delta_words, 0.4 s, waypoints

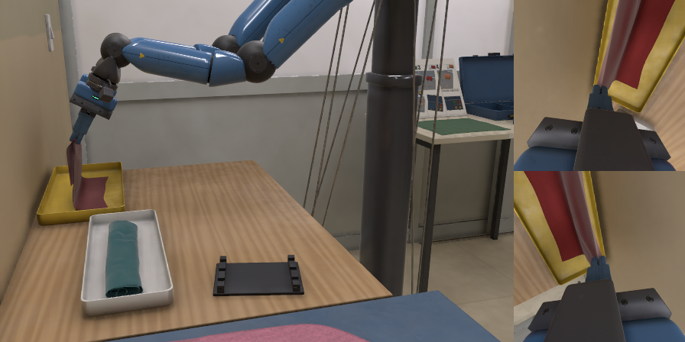R -475 259 1379, -47 87 -13, -84 -49 -22, 2. L -425 259 1193, -47 87 -13, 84 49 22, 2. Base. Camera 434, 0 28 96, 100 1 0

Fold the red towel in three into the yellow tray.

R left 28 down 43 near 7 tipleft 4 close 2 L left 28 down 43 near 8 tipnear 1 tipleft 4 close 2 B500500500
